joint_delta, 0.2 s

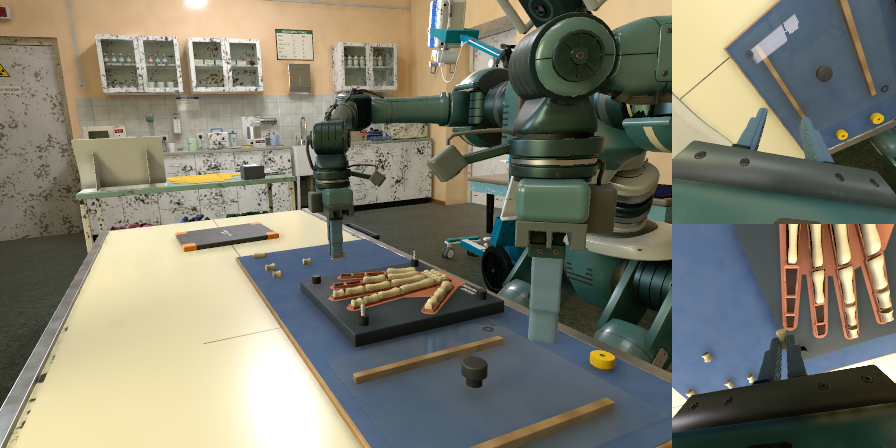R joints 93 27 -103 89 93 -79 69, 493 -103 812, 0 0 -100, 13 99 0, 9. L joints 95 63 -94 89 -88 89 -20, 488 384 869, 0 0 -100, -72 -69 0, 46. Torso joints 293. Base. Camera 783 657 1034, -35 -91 -21, -93 37 -4

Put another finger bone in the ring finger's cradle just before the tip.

R494436504471498504551497 L501500501500501502500500 T498
